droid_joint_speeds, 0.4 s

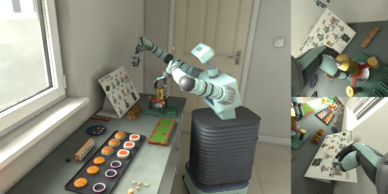R joints 111 80 -52 68 145 -109 12, 614 -339 1089, 1 0 -100, 70 71 0, 13, tips 13 27 104, 18 53 105, 3 53 105. L joints 124 43 -70 110 106 -89 88, 482 -72 976, 0 0 -100, -80 60 0, 53, tips 16 -5 105, 17 -72 105, 3 -70 105. Torso joints 105. Base. Camera 871 1494 1531, -17 -92 -36, -98 17 1

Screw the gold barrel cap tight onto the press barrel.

[0.00, 0.00, 0.00, 0.00, 0.00, 0.00, 0.00, 0.84, 0.000, 0.000, 0.000, 0.000, 0.000, 0.000, 0.000, 0.000, 0.000, 0.00, 0.00, 0.00, 0.00, 0.00, 0.00, 0.00, 0.25, 0.007, 0.026, 0.000, -0.001, -0.021, 0.000, -0.002, -0.016, 0.001, 0.000, 0.000, 0.000, 0.000]
